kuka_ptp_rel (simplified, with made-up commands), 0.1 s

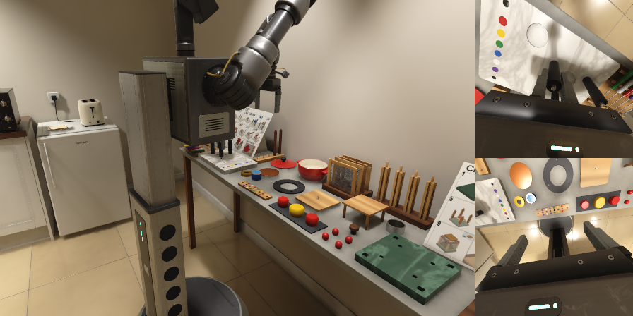R joints 140 7 -118 124 -45 31 -153, 382 -61 382, 0 0 -100, 0 -100 0, 110. L joints 86 53 -111 114 -68 -12 158, 430 361 97, 1 0 -100, -18 98 0, 24. Torso joints 813. Base. Camera -449 -950 587, 57 75 -33, 80 -61 0

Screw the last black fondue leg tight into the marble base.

L: PTP_REL {A1 -0.31, A2 -0.03, A3 -0.02, A4 -0.26, A5 0.23, A6 -0.16, A7 -0.25}
L: GRIP(0.0)
